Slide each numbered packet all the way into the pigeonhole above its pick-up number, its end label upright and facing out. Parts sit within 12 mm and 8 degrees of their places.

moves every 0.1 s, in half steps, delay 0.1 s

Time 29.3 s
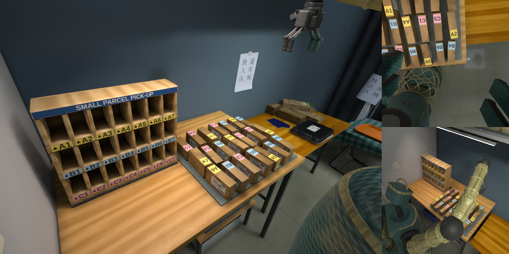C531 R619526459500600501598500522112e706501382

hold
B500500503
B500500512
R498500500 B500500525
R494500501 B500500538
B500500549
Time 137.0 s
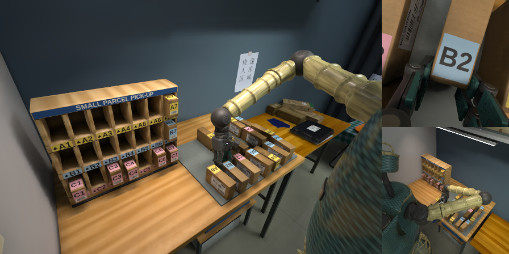C531 R546647411514597478416500446042e635542474

R500476498
R500450500
R500422500e521468497
R499408498e525464498
R492402492498510500500e520462495
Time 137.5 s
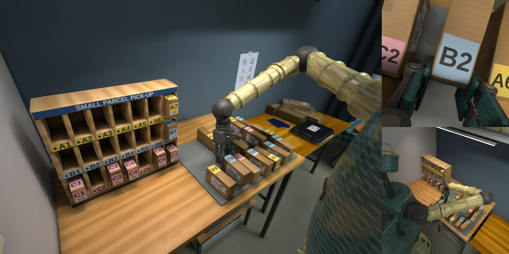C531 R546632411513597479416500446042e640535474

R481406483499522498500e508460494
R466422469499538498500
R453440458497552497500
R446456452494558499500
R444468449494560499500e465480493
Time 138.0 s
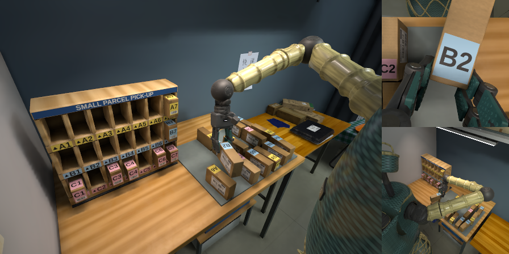C531 R535612401504596472401500487042e637525472

R444476449494560501500e463484493
R440482449494560501500e459480492
R438486448493560502500e455478489
R437492446493560502500e451478488
R435498447493560504500e444476484
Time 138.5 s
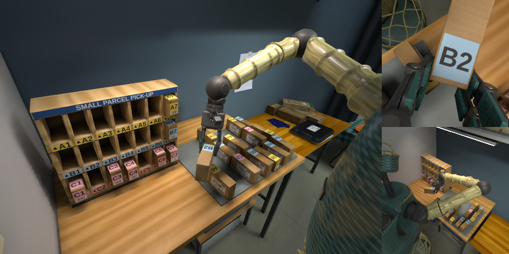C531 R521608389488595469407500537042e624519469

R433502447493560504500e437472481
R431506446495560505500e428468474
R431510446494558507500e423468469
R428510448496558507500e413464460
R430510450497556505500e409468457
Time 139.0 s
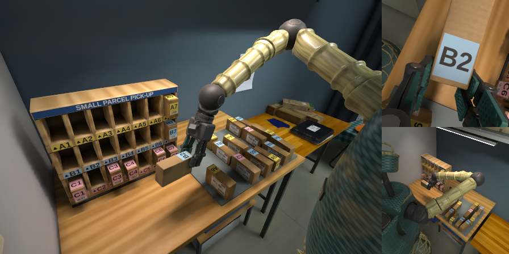C531 R500610373468592478445500583042e604510461

R430510450497558505500e403474450
R427510452499556506500e402482447
R425504451501558504500e395488440
R423502451501560502500e393492433
R423498451500560500500e397492426
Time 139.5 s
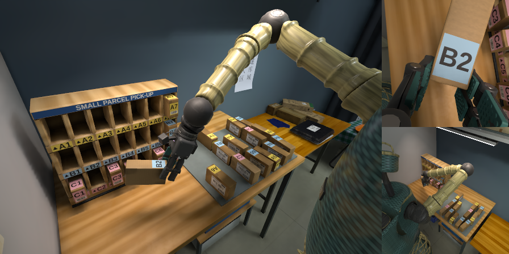C531 R483611362459591496491500600042e576505446

R425494451500560498500e400492420
R425488453501560496500e403494415
R423488453499558494500e410496412
R423486453498558493500e418500412
R424484455498558493500e424506414
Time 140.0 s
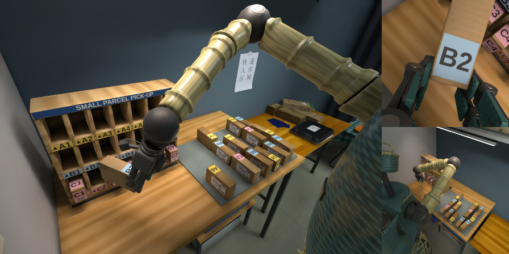C531 R462609349468593516545500589042e551504423

R426484455496558493500e431512418
R428484456494554492500e437518421
R440488461493544494500e452518437
R455490473495532497500e466514455
R477494486496518499500
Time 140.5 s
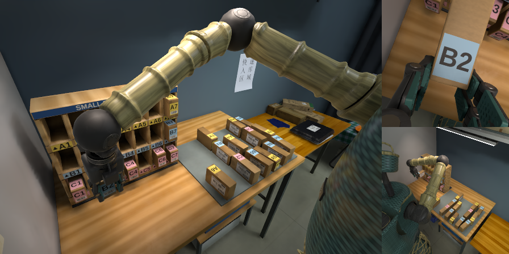C531 R445605338485596522581499559042e536508404

R493496496
R500500500500502502500
hold
hold
R488498516
